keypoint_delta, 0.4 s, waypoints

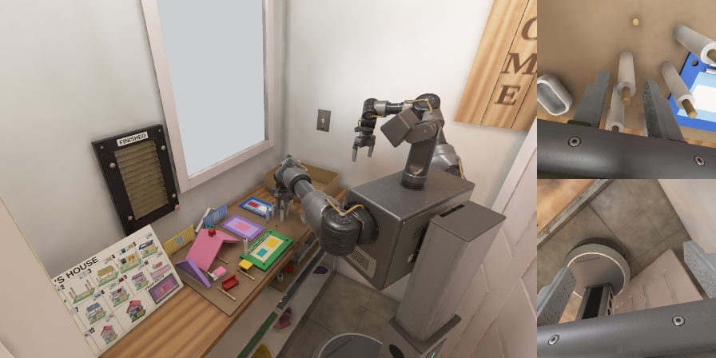R 510 583 1311, 0 100 0, 87 0 49, 110. L 65 823 1169, 0 100 0, -81 0 59, 36. Base. Camera 924, -1 48 88, 100 1 0

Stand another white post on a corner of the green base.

R500500500 L500518500500500500500500500
